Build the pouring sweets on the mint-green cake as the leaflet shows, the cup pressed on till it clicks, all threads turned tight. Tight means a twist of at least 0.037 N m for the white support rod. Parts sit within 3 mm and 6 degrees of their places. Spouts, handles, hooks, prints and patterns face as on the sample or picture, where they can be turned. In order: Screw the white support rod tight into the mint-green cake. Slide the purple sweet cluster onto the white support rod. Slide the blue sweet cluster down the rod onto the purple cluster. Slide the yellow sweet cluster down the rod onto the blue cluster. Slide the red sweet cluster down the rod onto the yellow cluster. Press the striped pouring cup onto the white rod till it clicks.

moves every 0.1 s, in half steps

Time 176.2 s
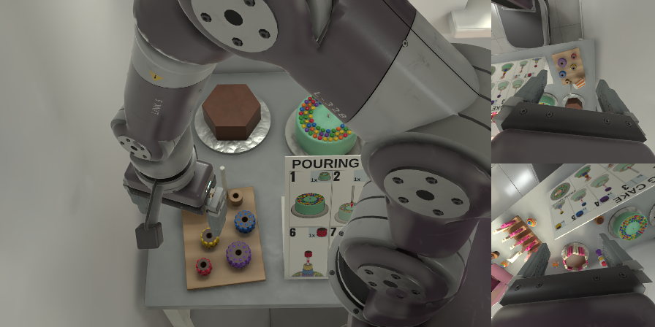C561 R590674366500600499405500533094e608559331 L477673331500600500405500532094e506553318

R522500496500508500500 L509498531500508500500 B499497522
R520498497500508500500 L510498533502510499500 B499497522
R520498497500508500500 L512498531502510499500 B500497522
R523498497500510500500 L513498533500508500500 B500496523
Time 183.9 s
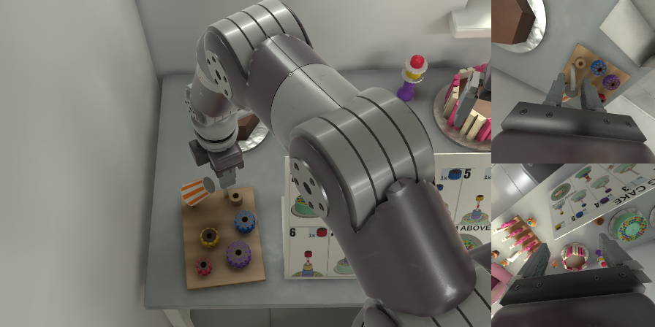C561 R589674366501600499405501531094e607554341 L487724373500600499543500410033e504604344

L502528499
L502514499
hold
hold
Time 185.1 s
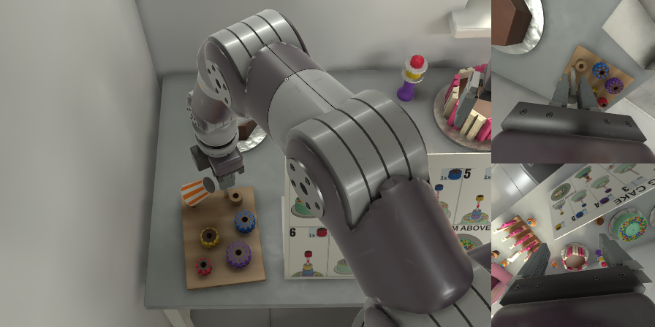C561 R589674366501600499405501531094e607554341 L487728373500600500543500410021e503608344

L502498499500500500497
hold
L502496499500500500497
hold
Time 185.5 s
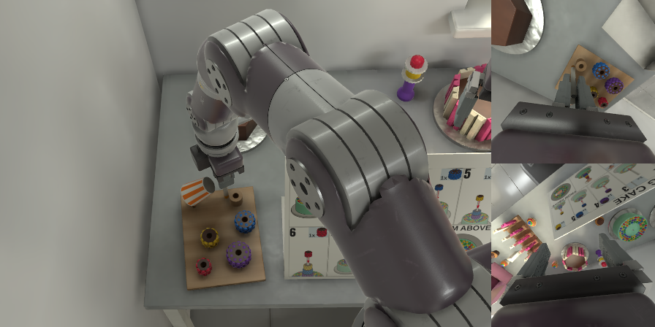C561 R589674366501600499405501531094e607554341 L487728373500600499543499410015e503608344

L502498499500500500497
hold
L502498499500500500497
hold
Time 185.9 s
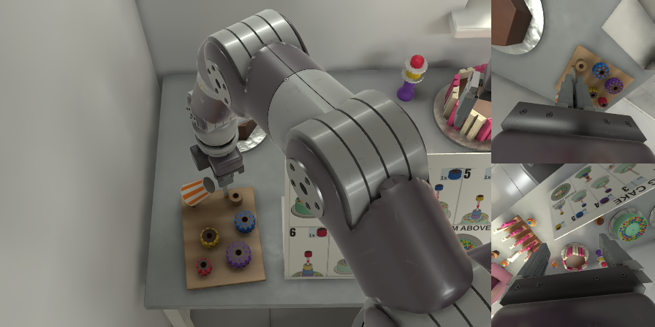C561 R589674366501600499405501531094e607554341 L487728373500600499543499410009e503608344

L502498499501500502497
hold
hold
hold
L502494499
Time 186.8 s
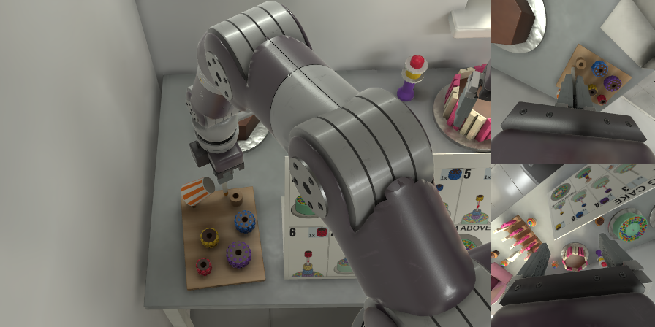C561 R589674366501600499405501531094e607554341 L487723373500600500543500410009e504604344

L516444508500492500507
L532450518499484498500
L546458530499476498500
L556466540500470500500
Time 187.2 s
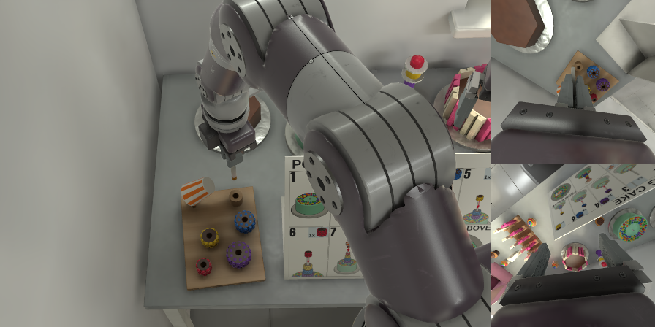C561 R589674366501600499405501531094e607554341 L492713377500600500553500415009e509595345

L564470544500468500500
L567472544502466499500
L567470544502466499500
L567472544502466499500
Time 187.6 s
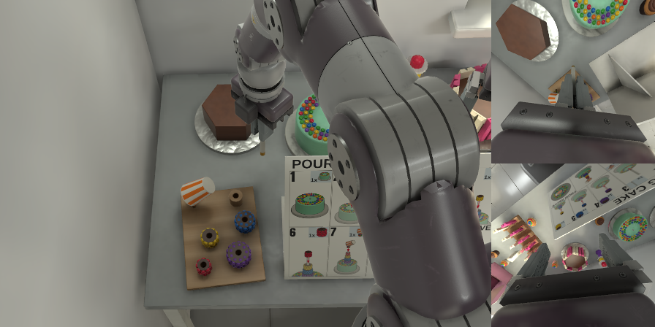C561 R590674366501600499405501531094e607554341 L506707387500600500573500431009e519592348

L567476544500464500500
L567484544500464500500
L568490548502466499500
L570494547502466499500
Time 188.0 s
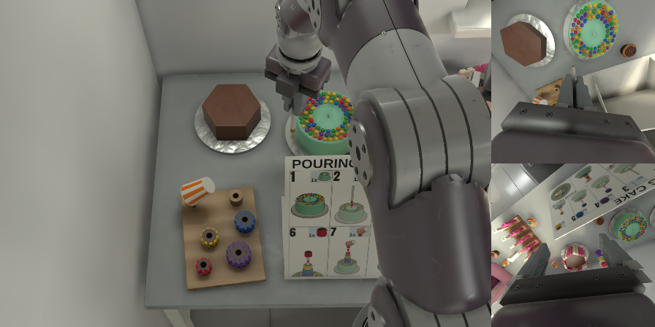C561 R590674366501600499405501531094e607554341 L521704397500600500588500453009e528593352

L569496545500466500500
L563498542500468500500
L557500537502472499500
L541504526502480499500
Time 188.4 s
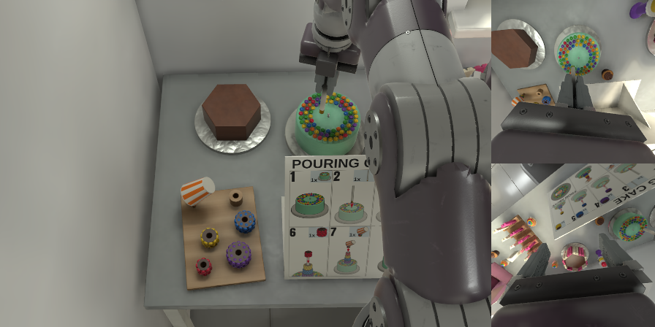C561 R590674366501600499405501531094e607554341 L534703407500600499597500475009e537598355

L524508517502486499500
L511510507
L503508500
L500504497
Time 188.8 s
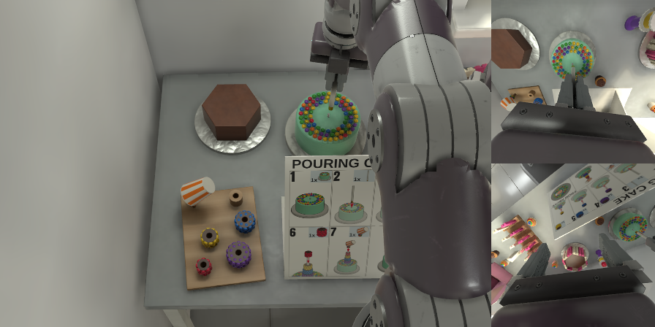C561 R590674366501600499405501531094e607554341 L537706409500600500598500481009e539602357

L500502497
hold
hold
L499500498
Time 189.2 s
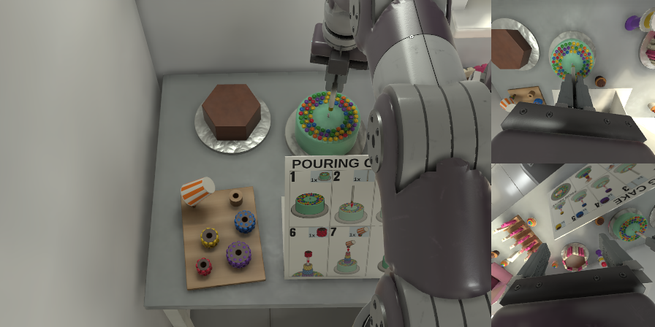C561 R590674366501600499405501531094e607554341 L537706409500600500598500480009e539602357

L499502498
L499506498
L498508497
L499510498
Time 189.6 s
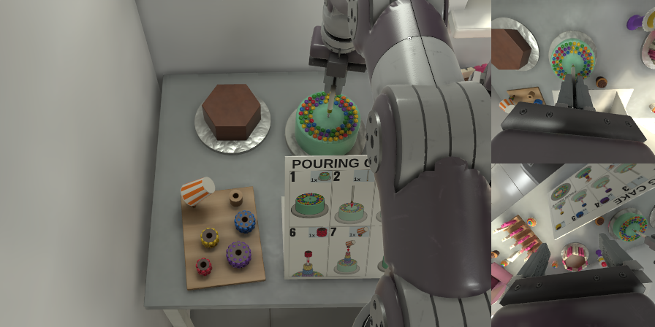C561 R590674366501600499405501531094e607554341 L537708409500600500598500480009e538604357

L499508498
L500506497
L500502497
hold
hold
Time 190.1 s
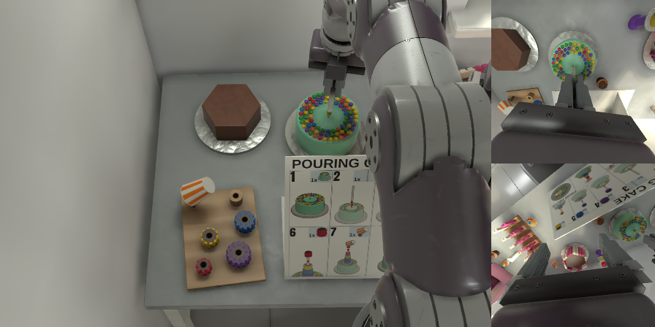C561 R590674366501600499405501531094e607554341 L537709409500600500598500480009e538605357

L500500500
L500502500
L500506500
L500508500
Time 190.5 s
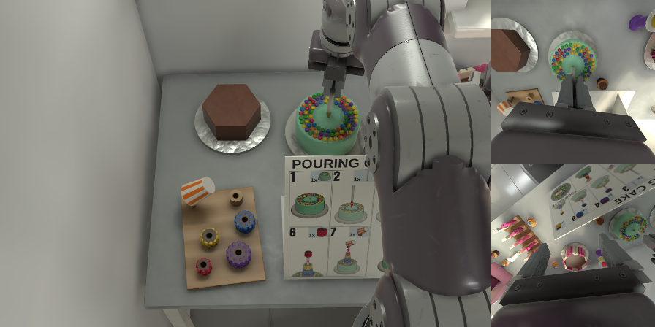C561 R590674366501600499405501531094e607554341 L537710409500600500598500480009e538606357

L502508499
L502508499
hold
L499500498
hold
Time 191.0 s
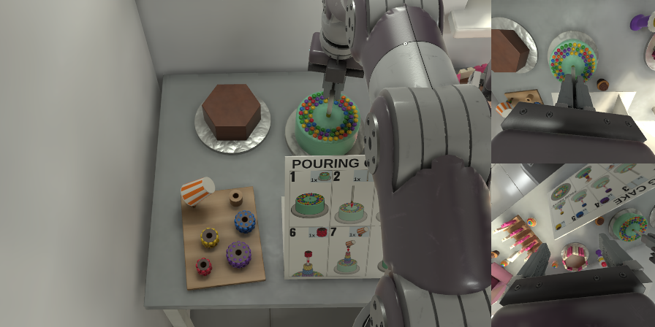C561 R590674366501600499405501531094e607554341 L537712409500600500598500480009e538607358

hold
hold
L500502497
hold
L500504497
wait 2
L500504497500524500500
L500504497500554500500
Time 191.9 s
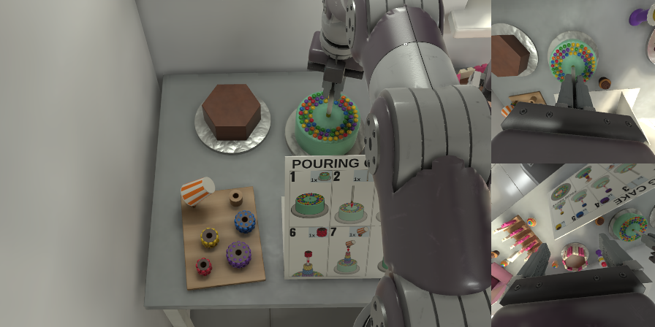C561 R590674366501600499405501531094e607554341 L537712409500600500597500474009e538608358

L500504497500586500500
L500504497500608500500
L500504497500618500500
L500504497500620500500
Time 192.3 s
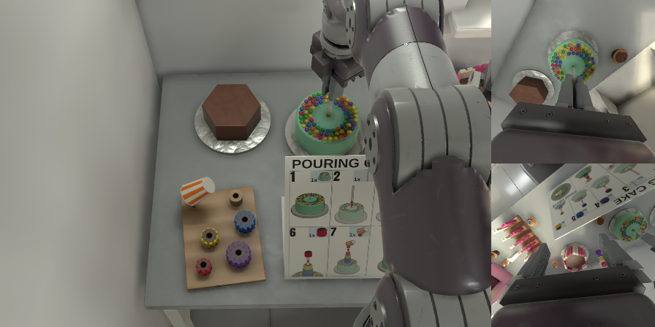C561 R590674366501600499405501531094e607554341 L537712409500600500545500411009e538608358

L500504497500622500500
L500504497500622500500
L500504497500622500500
L500504497500622500500
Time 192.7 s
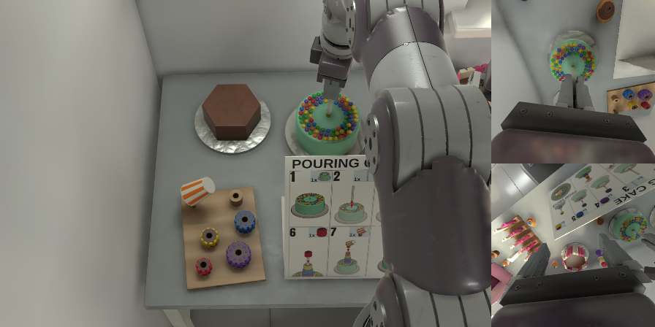C561 R590674366501600499405501531094e607554341 L537712409500600500458500409009e538608358

L500504497500622500500
L500504497500620500500
L500504497500620500500
L500504497500622500500
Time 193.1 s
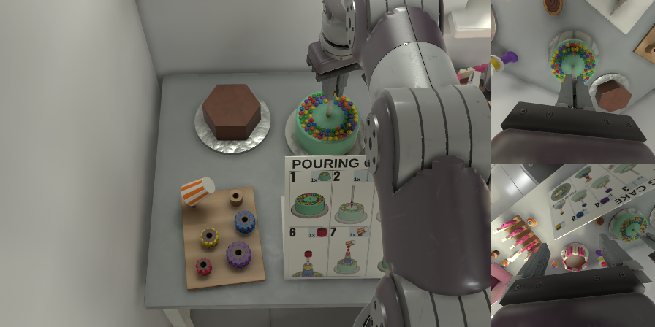C561 R590674366501600499405501531094e607554341 L537712409500600500403500475009e538608358

L500504497500622500500
L500504497500622500500
L500504497500622500500
L500504497500620500500
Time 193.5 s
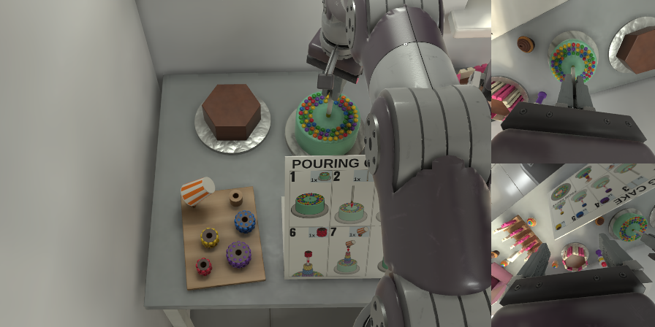C561 R590674366501600499405501531094e607554341 L537712409500600500420500560009e538608358

L500504497500620500500
L500504497500622500500
L500504497500622500500
L500504497500622500500
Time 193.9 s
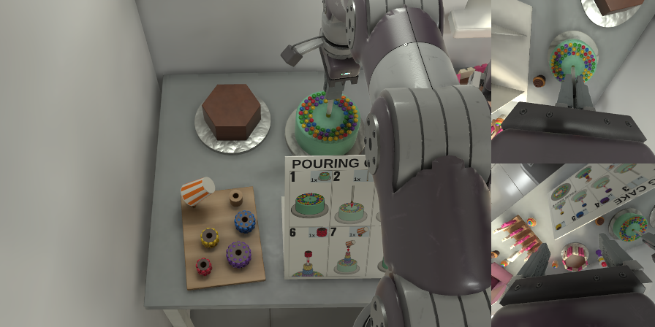C561 R590674366501600499405501531094e607554341 L537712409500600500486500599009e538608358

L500504497500622500500
L500504497500620500500
L500504497500620500500
L499504498500618500500
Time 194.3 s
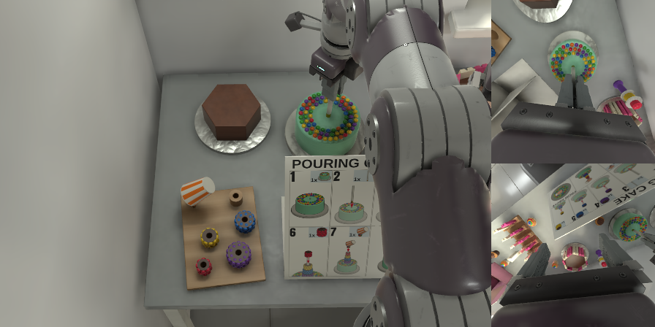C561 R590674366501600499405501531094e607554341 L537712409500600500575500566009e538608358

L499504498500598500500
L500504497500570500510
L500504497500538500508
L499504498500514500500
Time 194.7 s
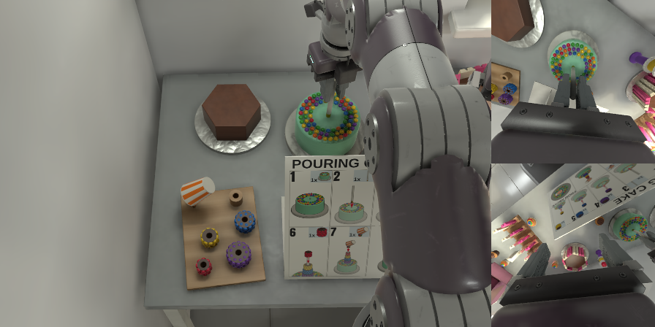C561 R590674366501600499405501531094e607554341 L537713409500600500596500528017e538608358

hold
L500496497500496500500
L500496497500476500500
L502498499500448500500
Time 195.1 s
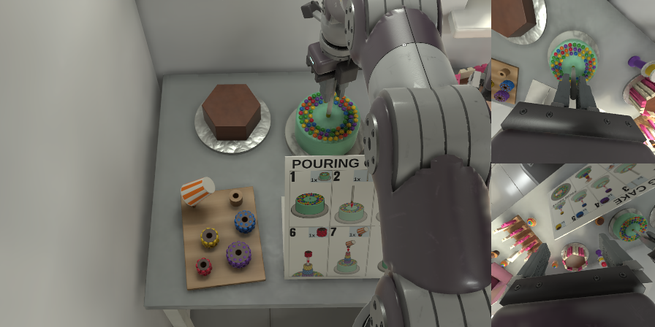C561 R590674366501600499405501531094e607554341 L537713409500600500592500539017e538608358

L502498499501416502500
L500498497501392502500
L500498497500382500500
L500496497500380500500
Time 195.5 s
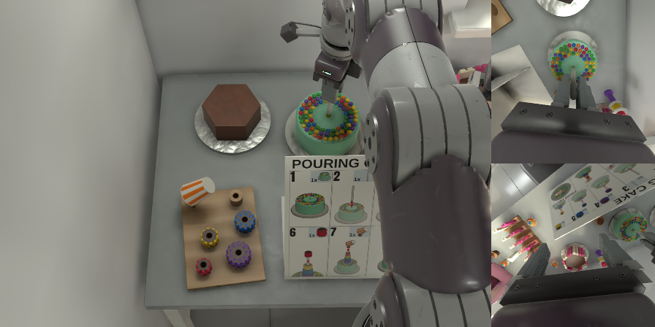C561 R590674366501600499405501531094e607554341 L537713409500600500547500588017e538608358

L500496500500380500500
L500498500500380500500
L500498497500380500500
L500498497500380500500
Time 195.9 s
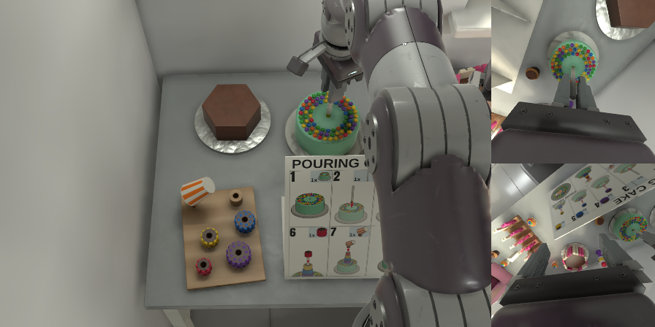C561 R590674366501600499405501531094e607554341 L537713409500600500451500587017e538608358

L500498497500380500500
L500498497500380500500
L502496499500380500500
L502496499500380500500
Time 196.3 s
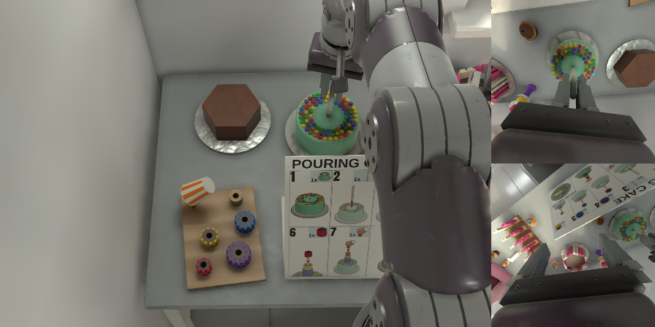C561 R590674366501600499405501531094e607554341 L537712409500600500401500516017e538608357

L500498497500380500500
L500498497500380500500
L499498498500380500500
L500498500500380500500
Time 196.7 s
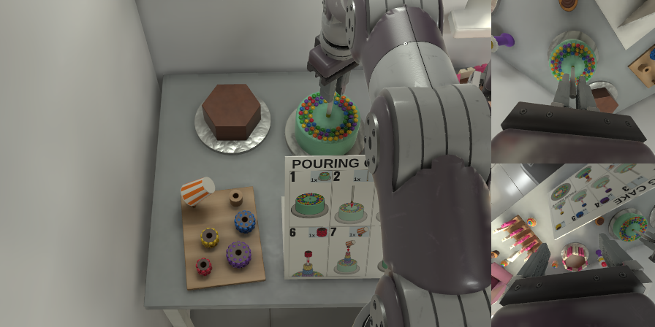C561 R590674366501600499405501531094e607554341 L537712409500600500425500433017e538608357

L502498499500380500500
L500496497500380500500
L500496497500380500500
L500498497500380500500
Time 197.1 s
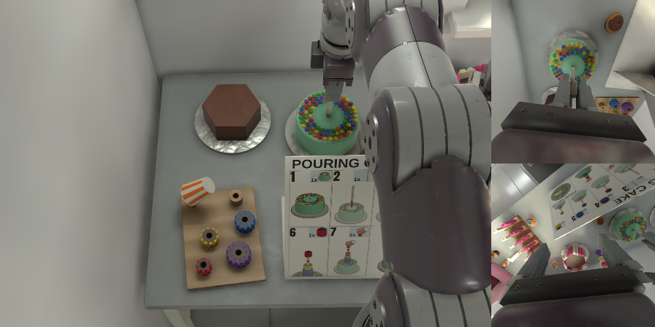C561 R590674366501600499405501531094e607554341 L537712409500600500505500400017e538608357

L502498499500380500500
L500498500500380500500
L499496498501380502500
L500496497501384502500
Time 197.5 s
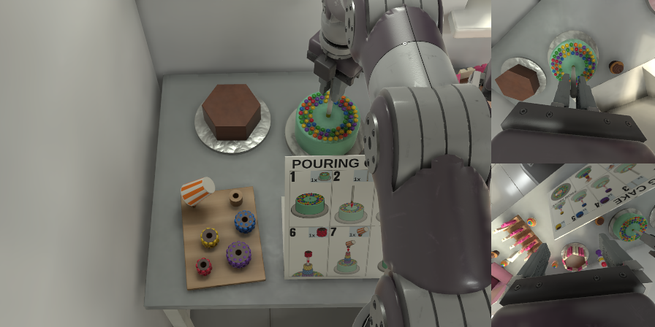C561 R590674366501600499405501531094e607554341 L537712409500600500574500433017e538608357

L500498497500404500500
L500500497500430500497
L502498499500462500496
L502498499500488500497
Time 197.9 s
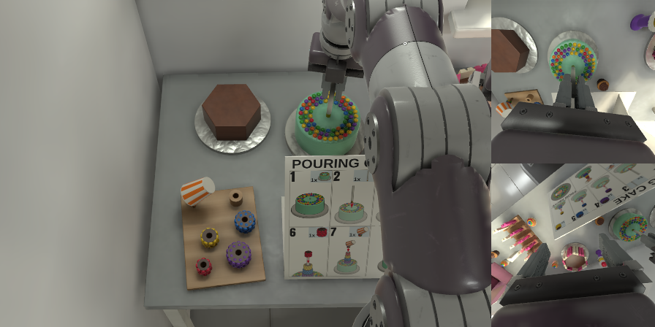C561 R590674366501600499405501531094e607554341 L537712409500600500598500481011e538608357

hold
L500498497500502500497
hold
hold
hold
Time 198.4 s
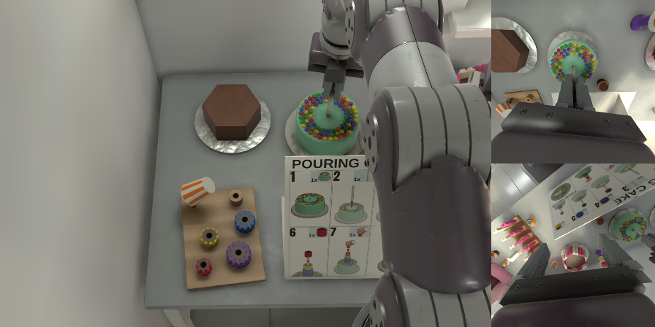C561 R590674366501600499405501531094e607554341 L537712409500600500598500480008e538608357

L500500497500524500500
L500504497500554500500
L500504497500584500500
L500504497500608500500
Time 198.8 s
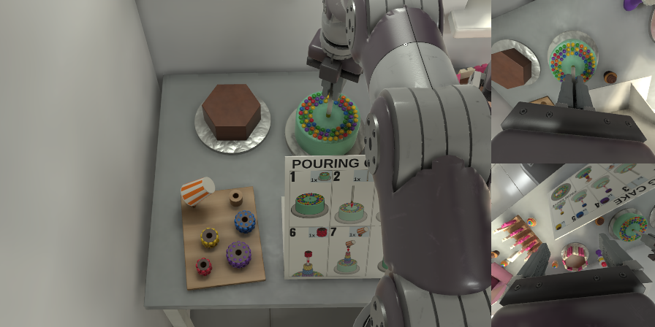C561 R590674366501600499405501531094e607554341 L537712409500600500585500447008e538608358

L500504497500618500500
L500504497500620500500
L500506497500622500500
L500506497500622500500
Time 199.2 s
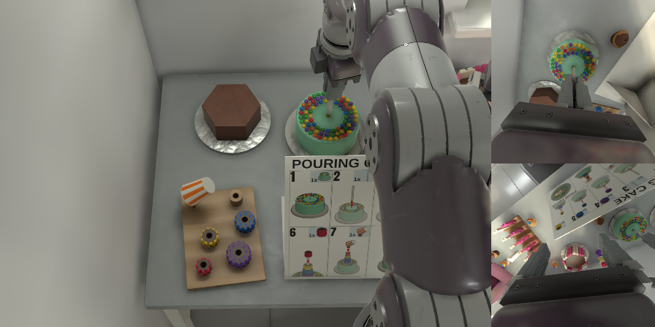C561 R590674366501600499405501531094e607554341 L537712409500600500513500401008e538608358

L500506497500622500500
L500506497499620498500
L500506497499620498500
L500506497500622500500
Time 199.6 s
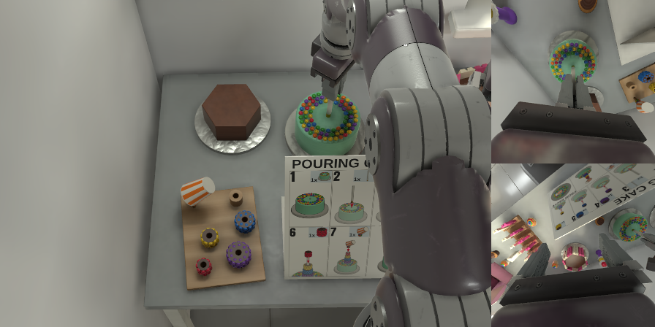C561 R590674366501600499405501531094e607554341 L537712409500600500440500420008e538608358

L500506497500622500500
L500506497499622498500
L500506497499620498500
L500508497500620500500
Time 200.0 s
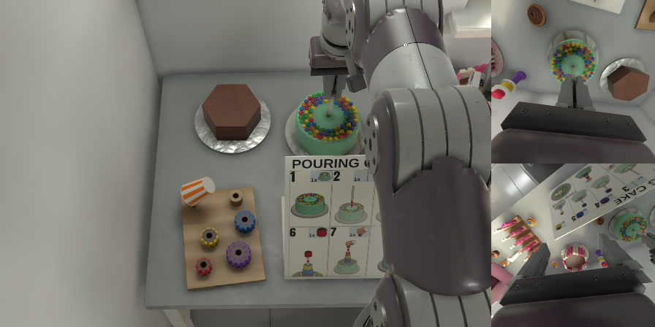C561 R590674366501600499405501531094e607554341 L537712409500600500400500498008e538608358

L500508497500622500500
L500508497500622500500
L500508497500620500500
L500508497500620500500
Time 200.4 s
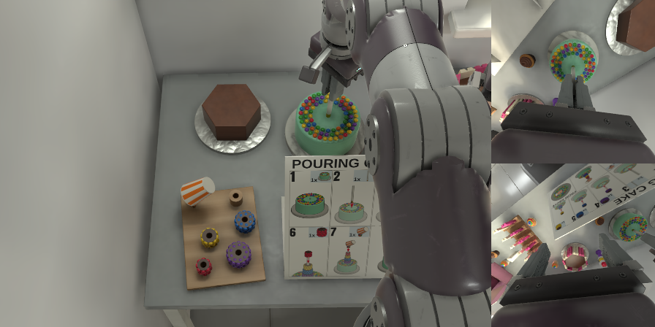C561 R590674366501600499405501531094e607554341 L537712409500600500444500583008e538608358

L500508497500622500500
L500508497500622500500
L500508497500620500500
L500510497500620500500
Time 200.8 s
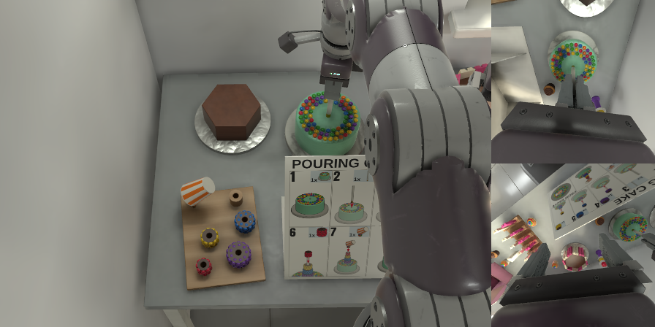C561 R590674366501600499405501531094e607554341 L537712409500600500530500595008e538608358

L500510497500622500500
L500510497500618500500
L500510497500596500500
L500510497500570500509
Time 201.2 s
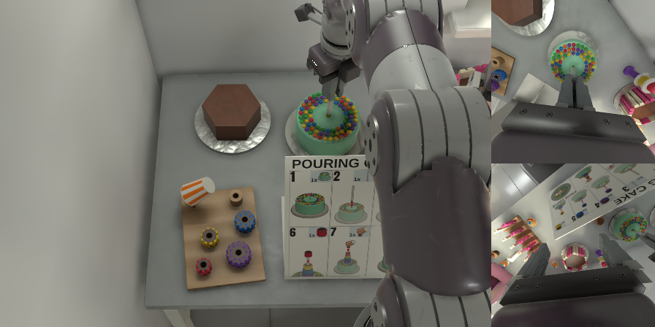C561 R590674366501600499405501531094e607554341 L537712409500600500590500543008e538609358

L500510497500538500500
hold
hold
L500496497503496500500
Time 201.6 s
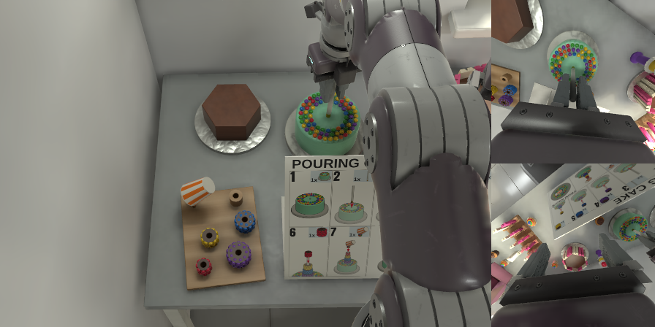C561 R590674366501600499405501531094e607554341 L537714409500600499596500527017e538609358

L500496497502476499500
L500498497500448500500
L499498498500416500500
L500498500500394500500
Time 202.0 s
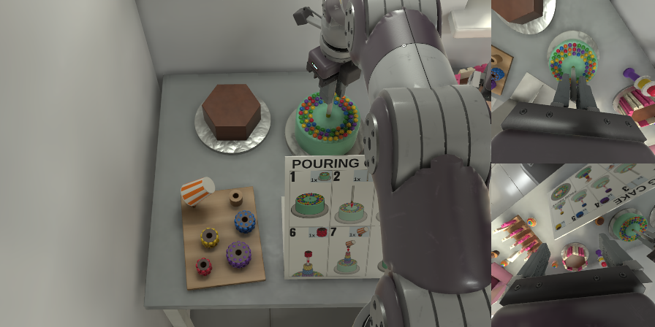C561 R590674366501600499405501531094e607554341 L537714409500600500580500560017e538609358

L502496499500382500500
L500496497500380500500
L500496497500380500500
L500498497500380500500
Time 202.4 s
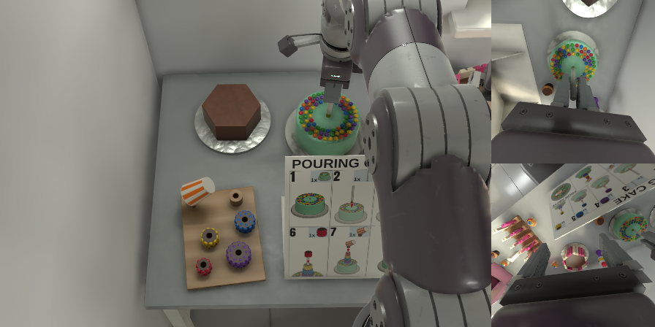C561 R590674366501600499405501531094e607554341 L537713409500600500516500599017e538608357

L500498497500380500500
L500496497500380500500
L502496499500380500500
L502496499499380498500
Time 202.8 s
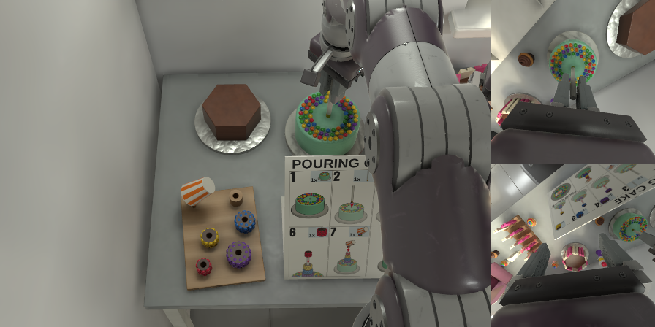C561 R590674366501600499405501531094e607554341 L537713409500600501425499566017e538608357

L500498497499380498500
L499498498500380500500
L499496498500380500500
L500496497500380500500
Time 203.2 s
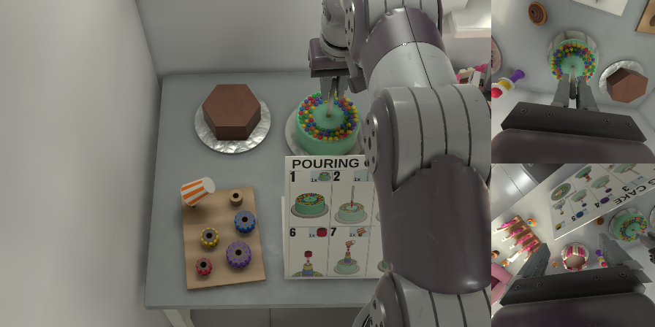C561 R590674366501600499405501531094e607554341 L537713409500600500401500483017e538608357

L500496497500380500500
L502498499500380500500
L502498499500380500500
L500498497500380500500
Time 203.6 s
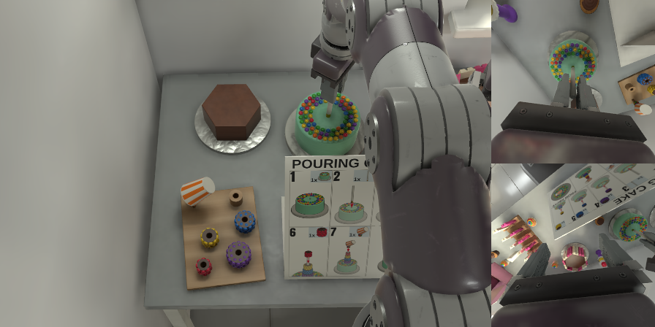C561 R590674366501600499405501531094e607554341 L537713409500600500451500413017e538608357

L499496498500380500500
L499496498500380500500
L502496499500380500500
L502496499500380500500
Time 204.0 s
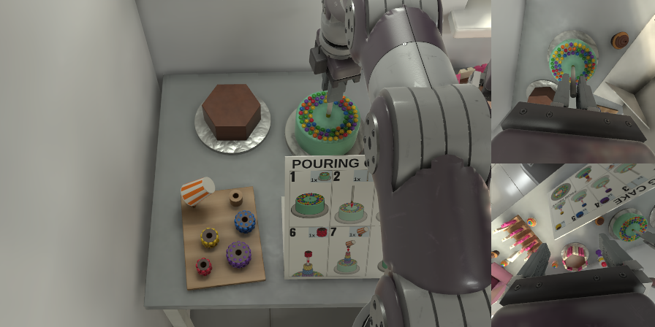C561 R590674366501600499405501531094e607554341 L537712409500600500538500407017e538608357

L502496499500380500500
L500496497501384502500
L500498497501404502500
L500498497500430500497
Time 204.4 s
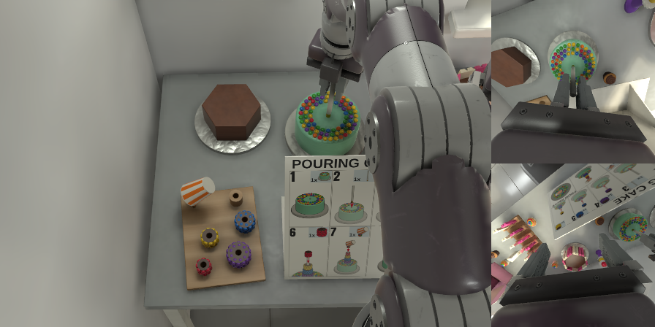C561 R590674366501600499405501531094e607554341 L537712409500600500591500458017e538607357

L500498497500462500496
hold
L500498500500500500497
hold
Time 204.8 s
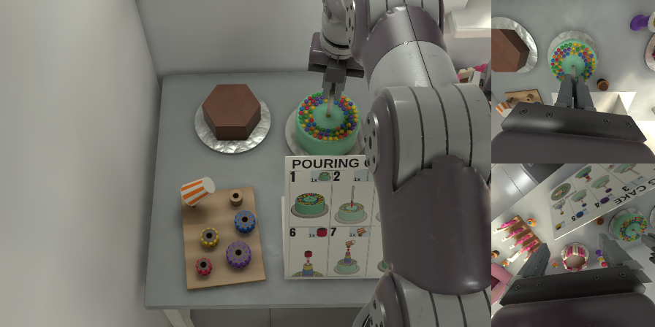C561 R590674366501600499405501531094e607554341 L537712409500600500598500481010e538607357

L500498497500500500497
hold
hold
hold
hold
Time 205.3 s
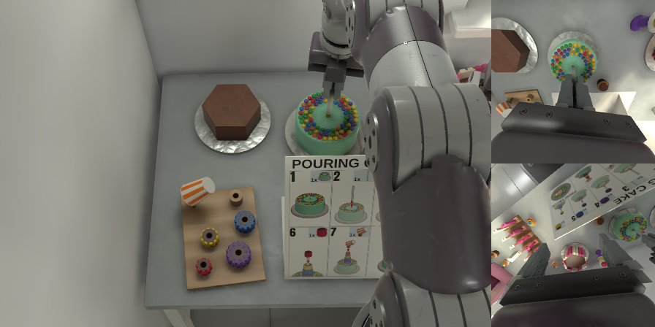C561 R590674366501600499405501531094e607554341 L537712409500600500598500481008e538607357

L500502497500526500500
L500504497500554500500
L500506497500584500500
L500506497500608500500
